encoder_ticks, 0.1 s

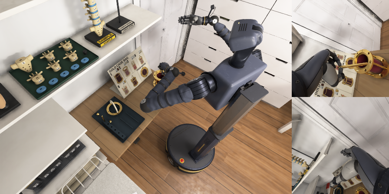R joints 48 43 -25 102 -89 43 -111, 601 -123 1373, 1 100 -4, 100 -1 -9, 96, tips 15 -12 123, 21 106 124, 4 106 125, -13 107 122, -28 104 102. L joints 36 46 -61 132 2 -76 39, 489 143 1076, 43 22 -88, -83 48 -28, 0, tips 17 -35 106, 19 -55 108, 6 -45 64, -10 -42 57, -22 -41 52. Torso joints 860. Base. Camera -243 752 2058, 48 -30 -82, -53 -85 0
2589,2536,1763,3210,1040,2543,783,96,15,-12,123,21,106,124,4,106,125,-13,107,122,-28,104,102,2458,2573,1351,3554,2072,1180,2492,0,17,-35,106,19,-55,108,6,-45,64,-10,-42,57,-22,-41,52,860,0,0,2048

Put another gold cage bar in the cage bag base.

2589,2536,1763,3210,1040,2542,783,96,15,-12,123,21,106,124,4,106,125,-13,107,122,-28,104,102,2479,2583,1327,3545,2084,1255,2421,0,18,-38,104,20,-52,106,6,-45,65,-10,-43,57,-21,-41,52,860,0,0,2048
